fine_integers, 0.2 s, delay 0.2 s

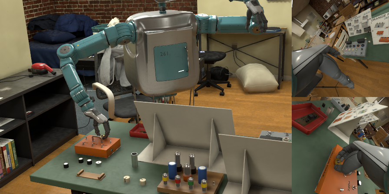R 299 -476 61, -1 -1 -100, 85 52 -2, 19, tips 14 30 124, 24 64 125, 7 64 125. L 415 316 492, 0 0 -100, -100 0 0, 96, tips 15 12 123, 21 -106 124, 4 -106 125. Base. Camera 1996 -954 807, -88 37 -31, 41 91 -6
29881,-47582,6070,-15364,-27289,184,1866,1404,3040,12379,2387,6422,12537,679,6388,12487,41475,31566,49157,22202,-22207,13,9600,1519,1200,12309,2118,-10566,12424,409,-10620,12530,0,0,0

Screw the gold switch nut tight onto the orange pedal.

29791,-47517,6066,-20218,-24084,134,394,1722,4061,12091,2347,5807,12404,657,5964,12336,41486,31532,49173,22205,-22213,0,9600,1519,1200,12309,2118,-10566,12424,409,-10620,12530,9,-2,-1
